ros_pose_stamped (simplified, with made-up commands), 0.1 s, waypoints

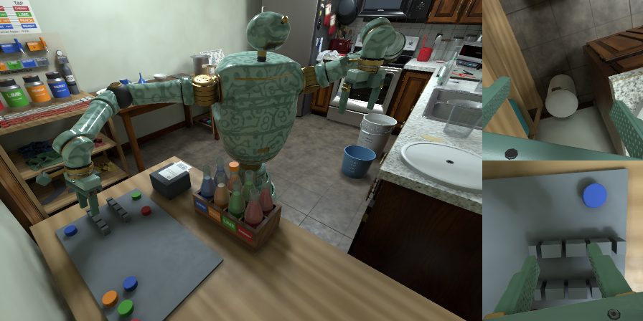R 338 -688 101, 12 -13 -98, -77 -64 0, 54. L 426 199 349, 0 0 -100, 0 100 0, 110. Base. Camera 979 -406 615, -79 28 -55, 33 94 0
right_pose: {position: {x: 0.3378, y: -0.6880, z: 0.1010}, orientation: {x: 0.901, y: -0.424, z: 0.081, w: 0.036}}
right_gripper: {position: 0.0539}
left_pose: {position: {x: 0.4264, y: 0.1989, z: 0.3489}, orientation: {x: 0.000, y: 1.000, z: -0.001, w: 0.001}}
left_gripper: {position: 0.1100}
base: {forward: 0.0000, left: 0.0000, turn_left: 0.000}

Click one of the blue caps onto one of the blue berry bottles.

right_pose: {position: {x: 0.3322, y: -0.7329, z: 0.0814}, orientation: {x: 0.866, y: -0.489, z: 0.089, w: 0.049}}
left_pose: {position: {x: 0.4267, y: 0.1991, z: 0.3485}, orientation: {x: 0.000, y: 1.000, z: 0.000, w: 0.001}}
base: {forward: -0.0001, left: 0.0003, turn_left: 0.001}
